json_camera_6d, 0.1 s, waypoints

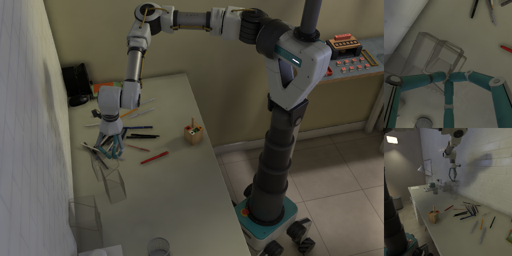R -303 105 1698, -9 71 70, 92 -22 34, 3, tips 0 -10 200, 6 4 199, -4 4 199. Base. Camera 1554, 0 -69 -72
{"arm": {"position": [-0.303, 0.105, 1.698], "rotation": [-0.391, -0.667, 0.634, 0.916, -0.218, 0.336], "gripper": 0.003, "thumb": [0.000, -0.010, 0.200], "index": [0.006, 0.004, 0.199], "middle": [-0.004, 0.004, 0.199]}, "base": [0.000, 0.000, 0.000]}

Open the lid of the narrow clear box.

{"arm": {"position": [-0.303, 0.106, 1.698], "rotation": [-0.390, -0.668, 0.634, 0.916, -0.212, 0.341], "gripper": 0.008, "thumb": [0.000, -0.013, 0.200], "index": [0.009, 0.006, 0.199], "middle": [-0.006, 0.005, 0.199]}, "base": [0.000, 0.001, 0.000]}
